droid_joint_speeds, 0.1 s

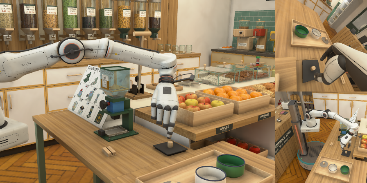R joints 38 66 38 -69 111 77, 549 -537 89, 0 4 -100, -85 -53 -2, 39, tips 21 25 176, 22 108 178, 9 62 105, -14 57 94, -31 55 85. Torso joints 469. Base. Camera -452 -1097 515, 79 57 -23, 59 -81 1

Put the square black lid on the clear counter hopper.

[-0.01, -0.03, 0.12, 0.08, -0.27, -0.01, 0.72, 0.000, 0.000, 0.000, 0.000, 0.000, 0.000, 0.000, 0.000, 0.000, 0.000, 0.000, 0.000, 0.000, 0.000, 0.000, 0.000, 0.000, 0.000, 0.00]
